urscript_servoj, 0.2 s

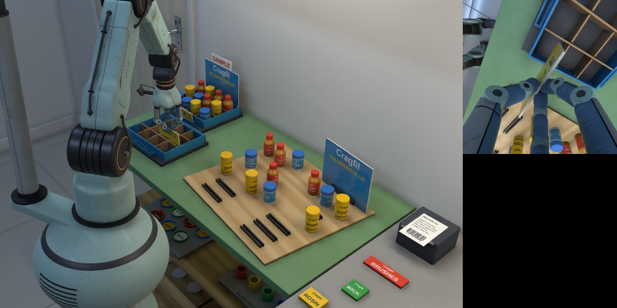R joints -16 29 111 -2 36 38, 449 128 139, 1 0 -100, 93 -37 1, 0, tips 0 -9 147, 7 4 146, -6 4 146. Torso joints 323. Base. Camera -823 -794 1064, 73 40 -55, 48 -88 0
servoj([-0.2753, 0.5063, 1.9355, -0.0271, 0.6287, 0.6706])
rq_move(255)
set_thumb([0.000, -0.009, 0.147])
set_index([0.007, 0.004, 0.146])
set_middle([-0.006, 0.004, 0.146])
set_torso([0.323])
set_base([0.000, 0.000, 0.0000])

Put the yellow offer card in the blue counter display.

servoj([-0.3740, 0.5535, 1.8645, -0.0322, 0.6557, 0.7554])
set_thumb([0.000, 0.004, 0.140])
set_index([-0.003, -0.006, 0.139])
set_middle([0.003, -0.006, 0.139])
